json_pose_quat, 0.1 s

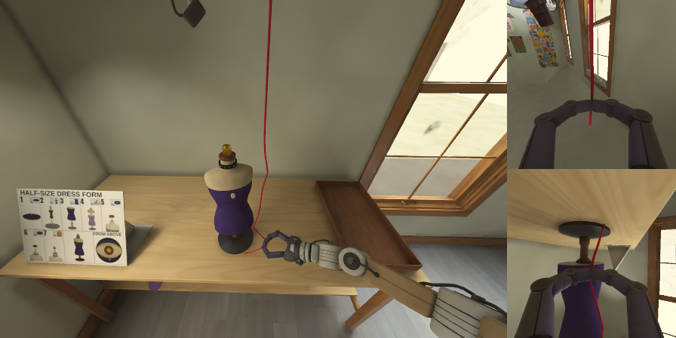R 470 -41 102, 42 84 -34, -89 45 1, 0, tips 0 -6 130, 0 5 130. L 444 -27 831, 39 -91 14, 92 40 0, 0, tips 0 6 130, 0 -6 131. Base. Camera 106 0 704, 81 0 -58, 0 -100 0
{"right": {"position": [0.470, -0.041, 0.102], "rotation": [0.487, -0.430, 0.697, 0.304], "gripper": 0.000, "thumb": [0.000, -0.006, 0.130], "index": [0.000, 0.005, 0.130]}, "left": {"position": [0.444, -0.027, 0.831], "rotation": [0.631, 0.360, 0.547, -0.416], "gripper": 0.000, "thumb": [0.000, 0.006, 0.130], "index": [0.000, -0.006, 0.131]}, "base": [0.000, 0.000, 0.000]}

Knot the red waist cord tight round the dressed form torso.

{"right": {"thumb": [0.000, 0.013, 0.114], "index": [0.000, -0.023, 0.107]}, "left": {"thumb": [0.000, -0.012, 0.115], "index": [0.000, 0.022, 0.106]}}
